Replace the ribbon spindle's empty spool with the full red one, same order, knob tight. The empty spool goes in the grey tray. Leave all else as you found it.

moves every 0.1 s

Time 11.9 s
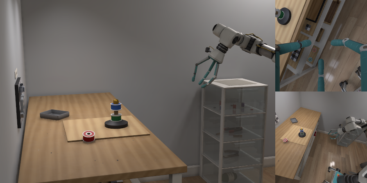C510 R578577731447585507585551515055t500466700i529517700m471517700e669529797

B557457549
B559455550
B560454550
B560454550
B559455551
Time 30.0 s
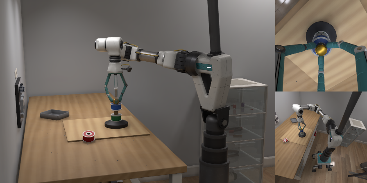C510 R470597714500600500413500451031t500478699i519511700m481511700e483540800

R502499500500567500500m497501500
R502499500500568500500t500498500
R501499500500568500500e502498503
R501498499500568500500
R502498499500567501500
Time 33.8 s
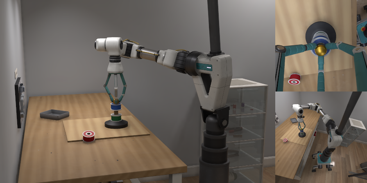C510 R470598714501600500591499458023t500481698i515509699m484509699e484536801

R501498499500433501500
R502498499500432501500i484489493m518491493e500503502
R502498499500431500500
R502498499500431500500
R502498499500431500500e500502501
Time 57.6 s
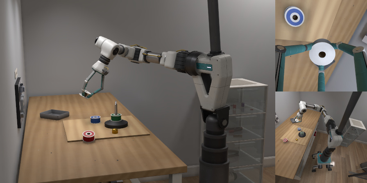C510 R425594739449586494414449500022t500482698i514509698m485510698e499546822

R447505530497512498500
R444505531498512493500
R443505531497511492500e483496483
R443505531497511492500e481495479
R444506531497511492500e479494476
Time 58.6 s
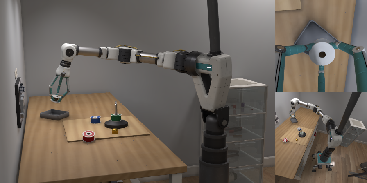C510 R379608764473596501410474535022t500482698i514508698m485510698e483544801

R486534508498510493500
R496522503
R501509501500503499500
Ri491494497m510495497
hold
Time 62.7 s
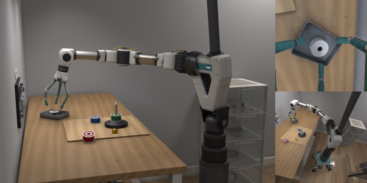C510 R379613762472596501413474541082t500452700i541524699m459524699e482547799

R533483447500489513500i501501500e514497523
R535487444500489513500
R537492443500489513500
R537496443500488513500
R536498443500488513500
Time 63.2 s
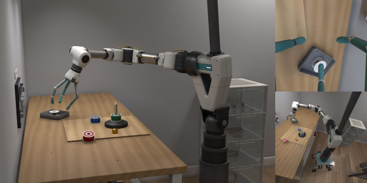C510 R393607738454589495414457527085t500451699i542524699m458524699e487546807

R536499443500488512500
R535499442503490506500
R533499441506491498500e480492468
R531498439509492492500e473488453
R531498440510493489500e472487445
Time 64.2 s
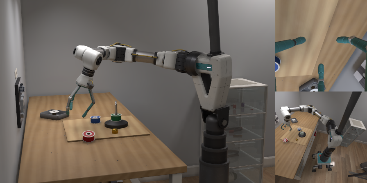C510 R419607691465594502406465497085t500451699i542524699m458524699e472539770

R531499440511493488500
R531501440511493488500
R531505441511494488500
R529512443511494488500
R526519447511493488500
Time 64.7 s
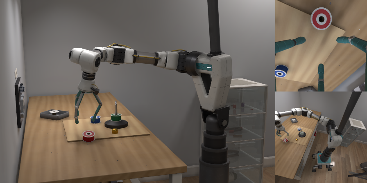C510 R435609664483597518403486482085t500451699i542524699m458524699e472539737

R521523456510494489500
R516524466508495491500
R510516480505497495500
hold
hold
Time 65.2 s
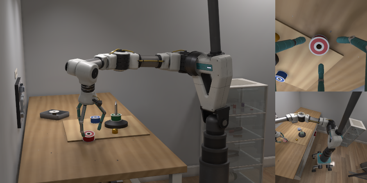C510 R442618651494596528403501475085t500451699i542524699m458524699e477544715

hold
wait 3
R501499500
hold
hold
R502497504499498500500
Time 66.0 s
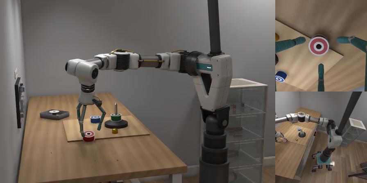C510 R441618651493596528403500475085t500451699i542524699m458524699e477544715

R504495507499497500500
R503494508
R503496504
hold
hold
R501507501t500503500i498498500m503499500
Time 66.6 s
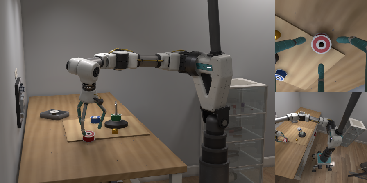C510 R442617653493596527404500472085t500451699i542524699m458524699e476544719

R501515503500500499500t500505500i496497500m504498500
R500521505t500505500m504498500
R500520505t500505500i496498500m504497500
R501516504t500505500i496498500m504497500
R501512503t500505500i496498500m504498500
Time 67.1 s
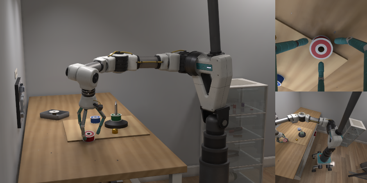C510 R442624655494596527404501472071t500459700i537521699m464521699e475548720

R501508502t500505500i496498500m504498500
R501505501t500505500i496498500m504498500
Rt500505500i496498500m504498500
Rt500505500i496498500m504498500
Rt500505500i496498500m504498500
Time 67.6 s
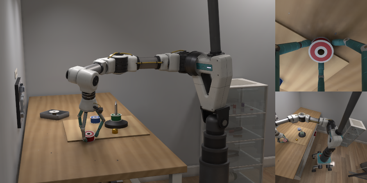C510 R441627655494596527404501472056t500467700i531518699m470518699e475549720

Rt500505500i496498500m504498500
Rt500505500i496498500m504497500
R501496500t500505500i496497500m504497500
R501484501499499500500t500503499i497498499m503498499
R501469501497499500500t500506498i491495498m508495498
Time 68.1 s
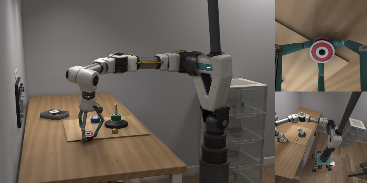C510 R441626655494596526404501472048t500472700i528516700m473516700e475548721

R502452501496498499500t500510497i486492496m514492496
R502441502496497499500t500511497i485491496m514492496
R506435508495496498500m514492496
R509435517494496498500
R516444532493496497500
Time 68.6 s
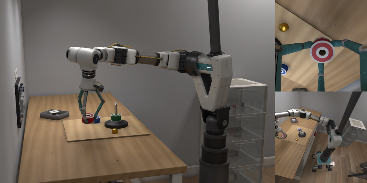C510 R442603657494598519405501468046t500473699i527516699m474515699e474537729

R522454543494496497500e495478560
R527468553494496497500e497481570
R531478558495496498500e500487572
R533488561496496498500e503500575
R533495562496497498500e506507572
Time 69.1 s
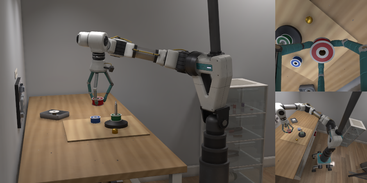C510 R453589679496599510408500462046t500473699i527516699m474515699e472530758

R533498561496497497500e511509573
R533500561496497497500t500509498m515493496e515512571
R531499559496497497500
R530500556496497498500
R525504546497498498500
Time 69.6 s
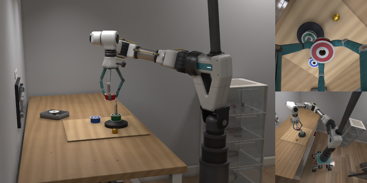C510 R465589702498600503409500458046t500473699i527516699m474516699e478535789

R519507534498498498500
R511506519
R505503508500499499500
hold
R502499499
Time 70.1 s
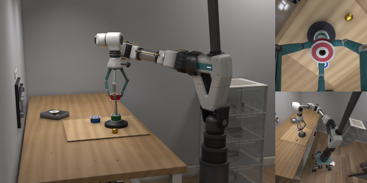C510 R470591714500600500410500456046t500473699i527516699m474516699e483538799

Ri484493496m514492496
hold
hold
R502505501
R503512501
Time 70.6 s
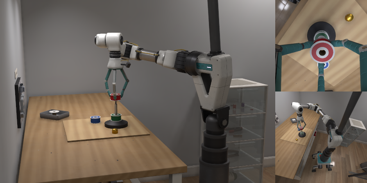C510 R471592714500600500410500455046t500473699i527516699m474515699e483538799

R503517501
R503518500
R502520499
R502524500i485491496m515494496
R501527500
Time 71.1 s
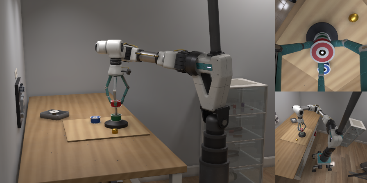C510 R471602714500600500410500455046t500473699i527516699m474516699e483542800

R501529500e503508507
R502527500499500500500
R502522500
R502513499
R501506499
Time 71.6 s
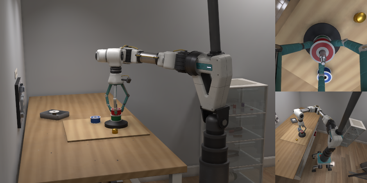C510 R471612714500600500410500455046t500473699i527516699m474516699e484545802

hold
Ri484493495
hold
Rt500507499i488495497m511494498
R502498500t500502500i496498500m504498500
Rt500499500i501500500m500501500
R502498499t500499500i501500500m499501500
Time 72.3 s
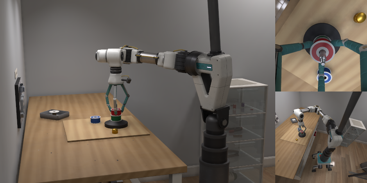C510 R471612714500600500410500455048t500472699i528516699m473516699e484545802

R501497499t500498500i501501500m499501500
Rt500498500i502501500m498501500
Rt500493500i504503500m495502500
R502497500t500487500i509505500m490505500
R502494500t500484500i512507500m487507500
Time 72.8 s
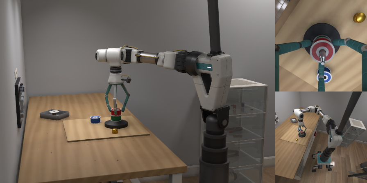C510 R471611714500600500410500455063t500463699i534520699m467520699e483545802

R502483500500502500500t500488500
R501469499500504500500m495502500
R500454500500507500500
R496446502501509500500
R480456512501510500500
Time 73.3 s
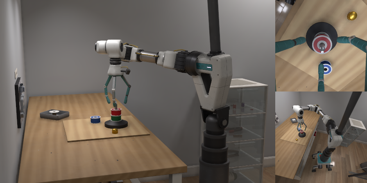C510 R471598714500600500408500462085t500451699i543525699m458524699e483541801

R463474521500510500500e507493510
R449491530500510500500
R444500533500510501500
R447513530501511501500
R454527526501512501500
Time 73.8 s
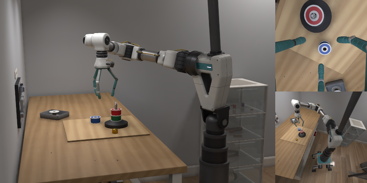C510 R450593725501600499403501476085t500451699i543525699m458524699e486540804

R467543519501512501500
R480551512500511501500
R492551506500508501500
R498543502500506501500
R501526500500504501500
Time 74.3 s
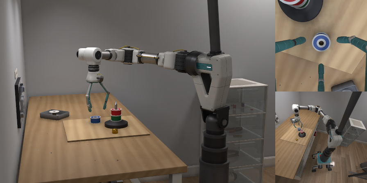C510 R441611731501600500401501490085t500451699i543525699m458524699e486546807

R501512499
hold
R502499499
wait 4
R502498499
hold
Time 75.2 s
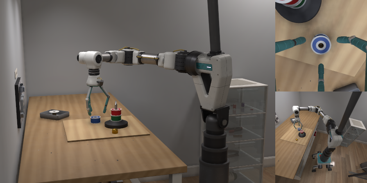C510 R441616731500600500400500493085t500451699i543525699m458524699e487547807

hold
R502507500t500505500i496497500m504498500
R501515500
R501521500t500505500i496497500m504498500
R501520500t500505500i496498500m504497500
R502517500t500505500i496498500m504497500e501502502
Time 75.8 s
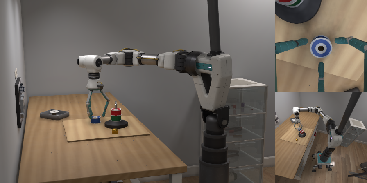C510 R441622731500600500400500493075t500457699i539522699m462522699e487549807

R502512500t500505500i496498500m504497500
R501507500t500505500i496498500m504498500
R501504499t500505500i496498500m504498500
Rt500505500i496498500m504498500
Rt500505500i496498500m504498500
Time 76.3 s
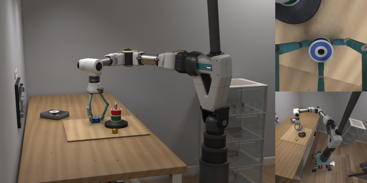C510 R441627731500600500400500493058t500466699i532518700m469518700e487549807

Rt500505500i496497500m504498500
Rt500505500i496497500m504498500
Rt500505500i496497500m504497500
R502497500t500505500i495498500m504497500
R502486500500498500500t500502499i496498499m504498499
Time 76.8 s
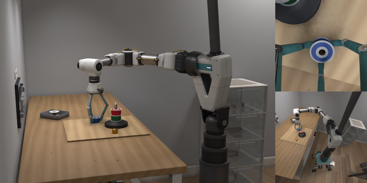C510 R441627731500600500400500493047t500473700i527516700m473516700e487549807

R501472500500496500500t500506498i491495497m509495497
R501455499500493500500t500510497i486492496m515492496
R502444499500492500500t500511497i486492496m515492496
R505437498500491500500
R509436496500490500500
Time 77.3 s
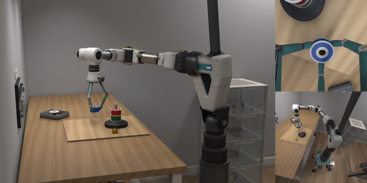C510 R441609730500600500401500483045t500474699i526515699m474516699e487545807

R518440489500489500500m514491496e497482493
R529448483501488500500
R541463476501487500500
R550478471501488500500
R553492469500489499500
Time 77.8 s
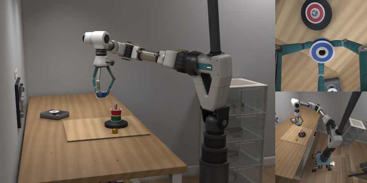C510 R454589723500600500406500466045t500474699i526515699m474515699e485539803

R551498471500491499500
R542504476500492499500
R531507483500494500500
R519506490e499499498
R509503495
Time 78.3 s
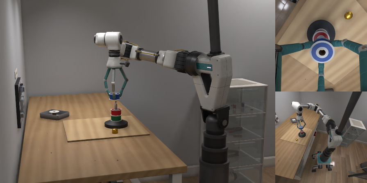C510 R470591714500600500410500456045t500474699i526515699m474515699e483538799

R504500498499499499500
hold
hold
R502505500
R503511501
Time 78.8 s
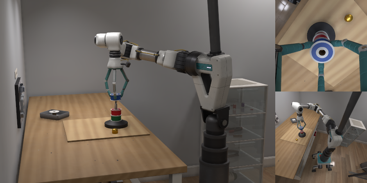C510 R471591714501600500411500455045t500474699i526515699m474516699e483538799

R503515501
R503516500
R503518500
R502519499
R501519500
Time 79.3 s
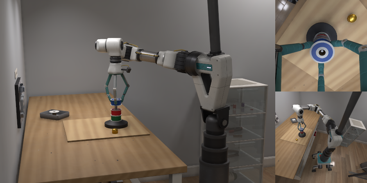C510 R471599714500600500411500455045t500474699i526515699m473515699e483541801

R502517500
R502511500t500509498i487491496m515492496
hold
hold
hold
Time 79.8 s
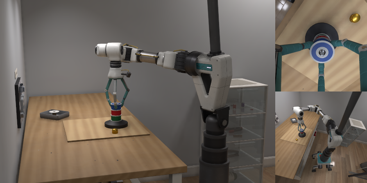C510 R471604714500600500411500455045t500474699i526515699m474516699e483543801

R502498499t500507498i490493497m511493497
Rt500502499i496498499m504498499
R501497499t500499500i501500500m499500500
Rt500499500i501500500m499501500
Rt500498500i502501500m499501500
R502497500t500498500i502501500m498501500
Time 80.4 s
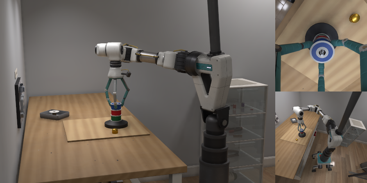C510 R471604714501600500411500455049t500472699i528516699m472517699e483543801

Rt500493500i504503500m496502500
R502494500t500490501i506504500m494503500
R501484499501498501500
R501473497501496501500
R501467485500493500500m499500500e494485486
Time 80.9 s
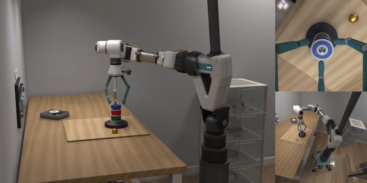C510 R471600714500600500411500453066t500461699i534520699m466520699e483541800

R501468472500491500500t500499500e488484473
R500478455500489500500e482485459
R500491444500489500500e479491449
R500502439500489500500e480495446
R501512440500488500500e483500449
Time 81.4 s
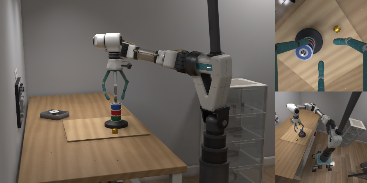C510 R471592696501600500419501441067t500460699i535520699m466520699e476535782

R501527450500487501500
R501541462499487501500
R501553478499488501500
R501555489499490500500
R501550496499492500500
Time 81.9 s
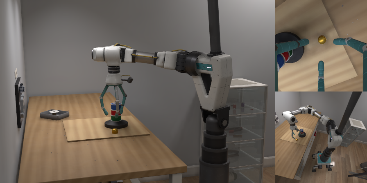C510 R471607681500600501430501428067t500460699i535520699m466520699e471542769

R501540499499494500500
R502525500
R502511500500498501500
hold
hold
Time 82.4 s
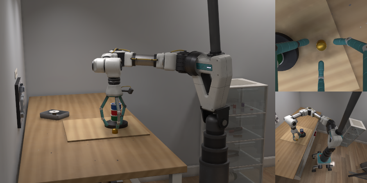C510 R471621680500600500436500423067t500460699i535520699m466520699e471547769

R501498500500500500500
R501499500t500503500i498499500m502499500
R501503500t500505500i496498500m504498500e500500501
R501507499t500505500e500501501
R501510499t500505500i496497500m504498500
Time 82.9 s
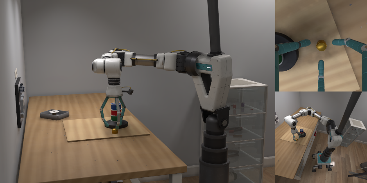C510 R471622680500600500436500423059t500465700i532519699m469518699e471547769

R501511499t500505500i496497500m504497500
R501512500t500505500i496498500m504497500
R501510500t500505500i496498500m504497500
R501508499t500505500i496498500m504498500
R502505499t500505500i496498500m504498500
